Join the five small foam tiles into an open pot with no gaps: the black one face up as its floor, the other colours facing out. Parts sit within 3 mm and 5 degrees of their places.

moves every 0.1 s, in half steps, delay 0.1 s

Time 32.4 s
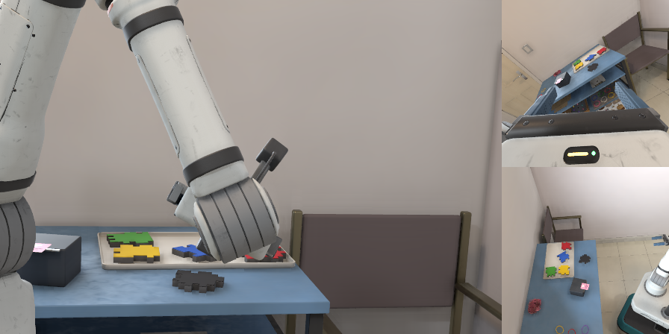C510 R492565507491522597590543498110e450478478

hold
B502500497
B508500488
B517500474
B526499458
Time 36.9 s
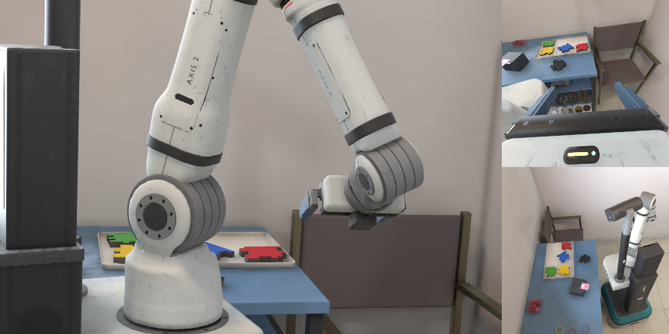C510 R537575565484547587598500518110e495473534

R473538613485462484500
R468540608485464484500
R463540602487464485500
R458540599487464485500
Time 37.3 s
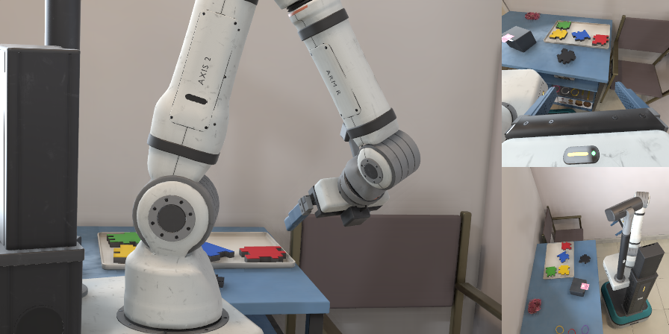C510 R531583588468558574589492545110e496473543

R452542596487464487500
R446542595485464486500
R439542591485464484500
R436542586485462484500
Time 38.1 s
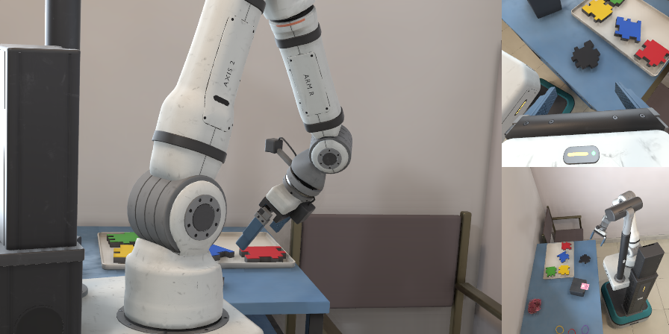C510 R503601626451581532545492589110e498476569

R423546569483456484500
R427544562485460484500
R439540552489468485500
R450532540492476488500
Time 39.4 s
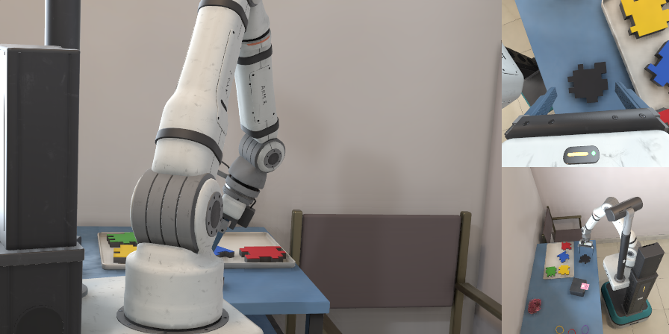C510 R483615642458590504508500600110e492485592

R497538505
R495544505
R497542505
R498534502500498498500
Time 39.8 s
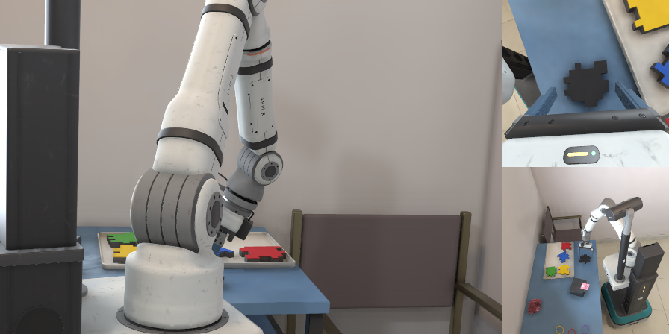C510 R482623643457590503508500600110e494489599

R500526500
R500518500
R500512500
hold
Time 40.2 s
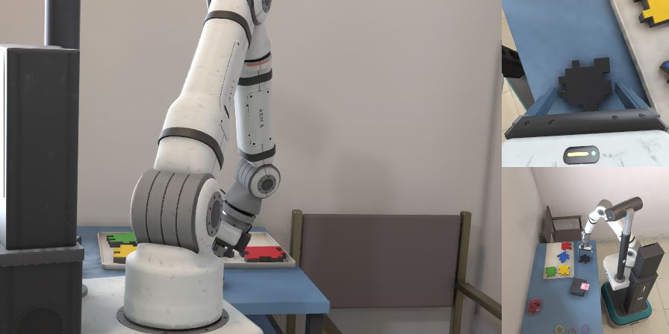C510 R482628644458591503507500600110e494492603

hold
R500500500500500500486
hold
hold
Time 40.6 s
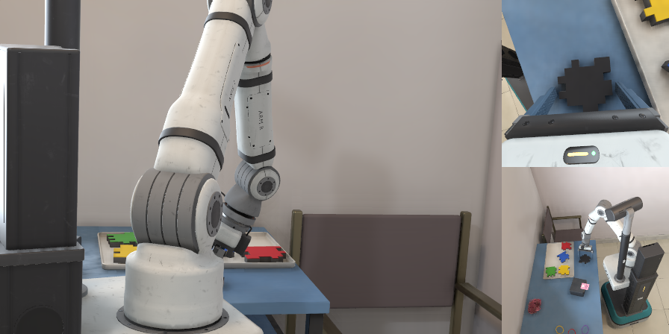C510 R482628644458591503507500600109e494492603

hold
hold
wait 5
R502496500500506500500
R506490501500512500500
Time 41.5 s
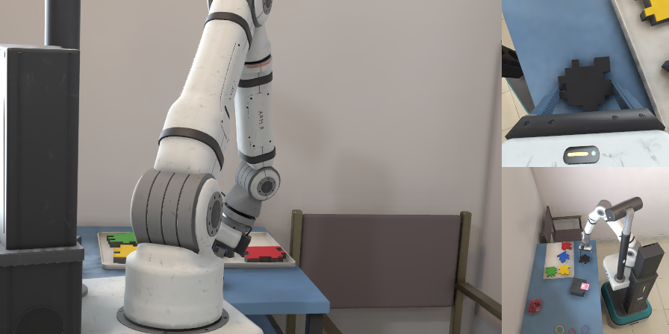C510 R482628644458591503507500600096e494492603

R516484503500522500500
R525478508500534500500
R543474511500546500500
R558472515500554500500
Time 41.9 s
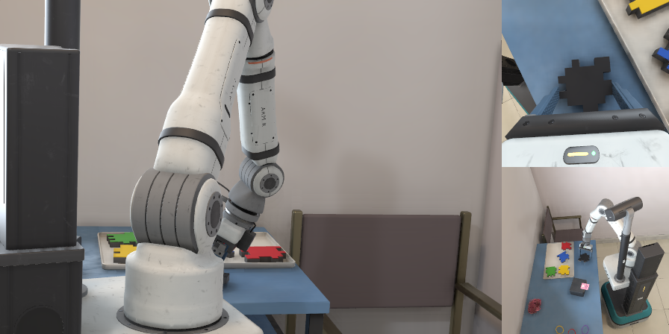C510 R486625645459591511526500596096e496489597

R571476520500558500500
R577482521500560500500
R577492521500560500500
R569500519500558500500
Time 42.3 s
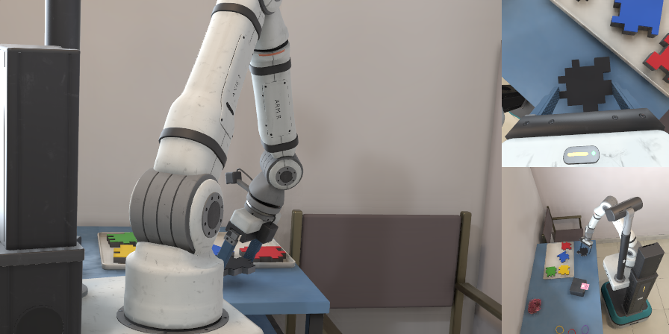C510 R500620649467591527563500577096e500487592

R556510514500552498500
R541518509500544498500
R524526503500532500500
R514528501500520500500
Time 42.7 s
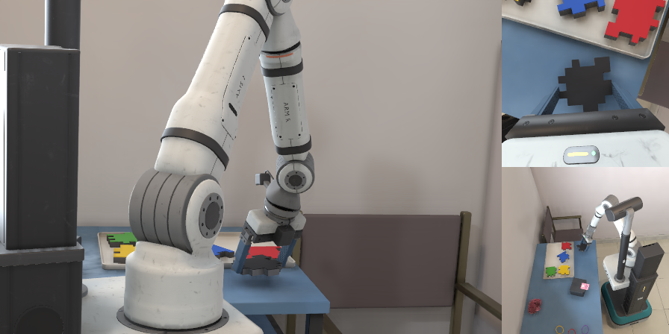C510 R510622652477591536585500553096e503487592

R506524499500510498500
R500518498
R498512500
R500508500500500500500
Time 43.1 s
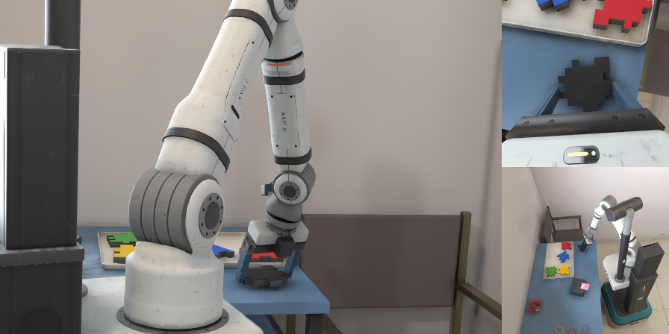C510 R512627652481591538589500545096e505490596

hold
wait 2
R500500500500500500514
hold
hold
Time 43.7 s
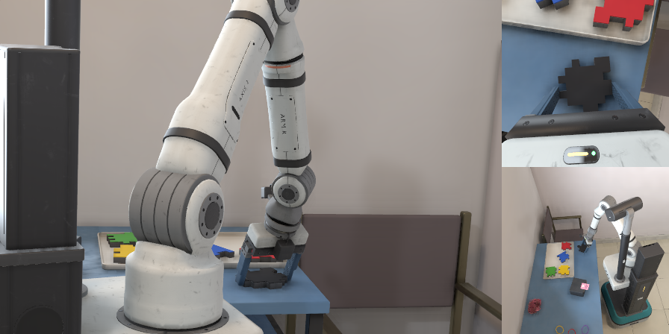C510 R512628652481591538589500545096e505491596

hold
hold
hold
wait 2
R500494500
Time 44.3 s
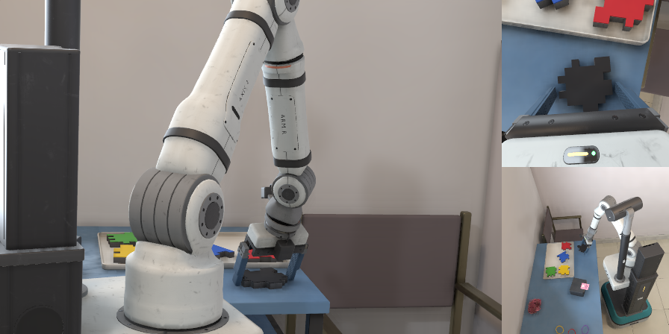C510 R512628652481591538589500545110e505491596

R495486503502496502500
R483476511503490505500
R467470519507480508500
R442464532508468510500
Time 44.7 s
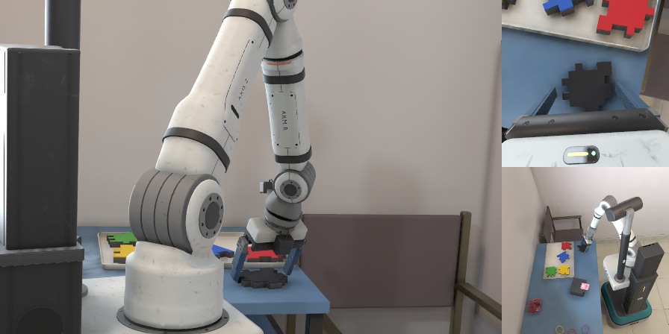C510 R510625654477590538587501549110e504490595

R419462542510458512500
R399466551509450514500
R385474557509446514500
R378482561510446512500
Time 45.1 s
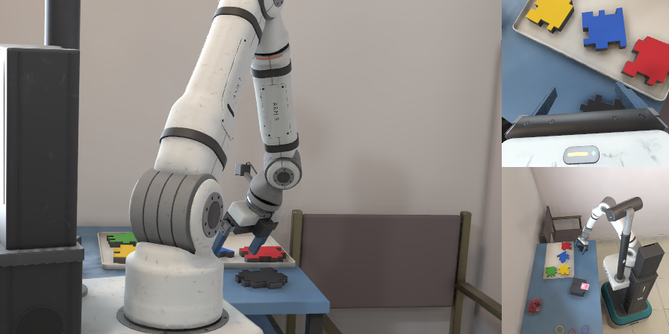C510 R489617663456584532564504577110e497490599

R376486561510446510500
R376488561510446510500
R378492561508446510500
R380498560508444510500
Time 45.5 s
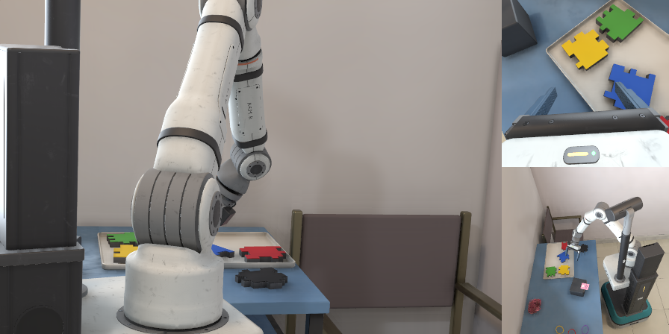C510 R464615675441579517530502595110e488496609

R388504555506446510500
R407510543504452509500
R430514532503460507500
R457512519503470507500
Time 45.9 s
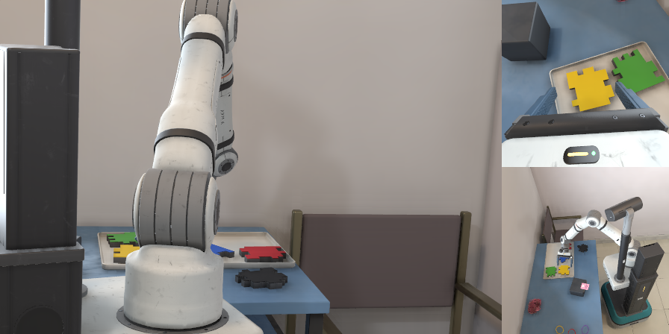C510 R445616683435576499499501600110e481504618

R477510511501482504500
R491506504500492502500
hold
hold
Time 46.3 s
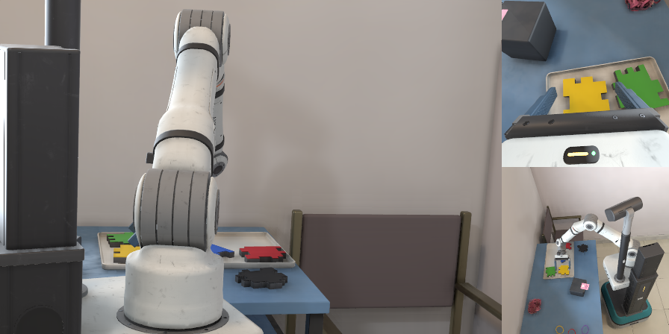C510 R441618685434574491487500599110e478510624

hold
R500502500500500500496
R498504498
R495510495
R493516494502498500500
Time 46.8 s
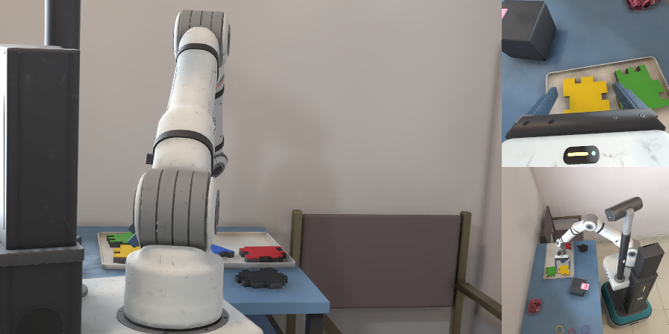C510 R440619685434574491487500599106e478511624

R493522494
R495524495
R497524497
R498522500
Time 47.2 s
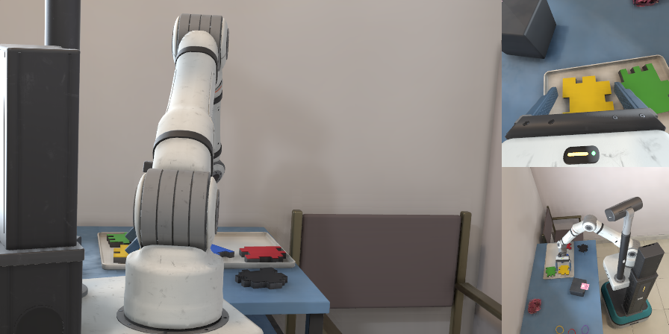C510 R439623684434574491486500599106e478512625

R500518500
R500512500
hold
hold
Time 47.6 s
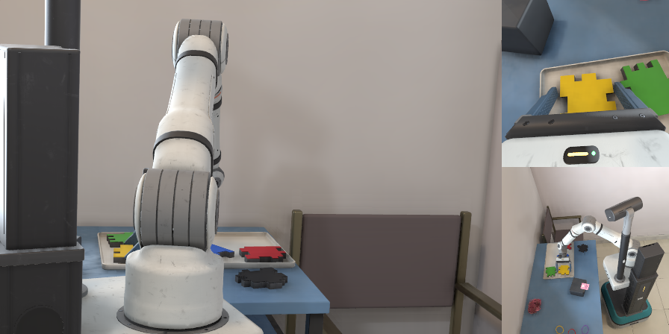C510 R439627684434574491486500599106e478515627

R500500500500500500490
hold
hold
hold
hold
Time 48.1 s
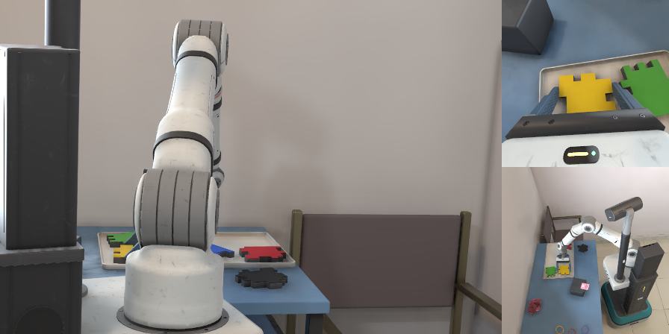C510 R439627684434574491486500599097e478515627

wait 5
R500492498497502495500
R502482498494506490500
R509466496489510483500
R520454492485516474500
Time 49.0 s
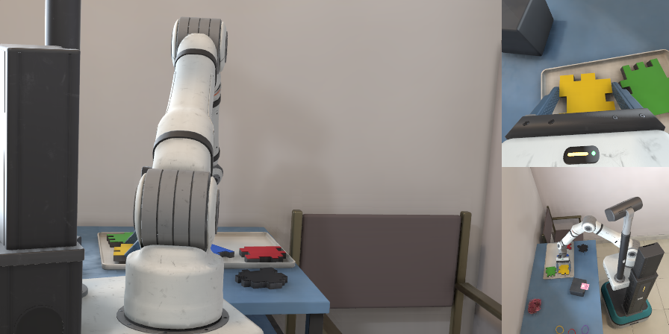C510 R439625684436576491488502599096e477513626

R533442489479522465500
R546438486476528458500
R564444481475530456500
R579452476475530454500
